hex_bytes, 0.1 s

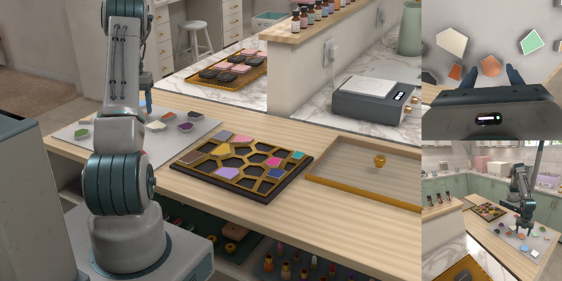R -266 565 1290, -1 100 0, -99 -1 17, 66. Camera 609, -3 47 88, 100 5 0

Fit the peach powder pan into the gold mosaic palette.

8037F9836800800800677
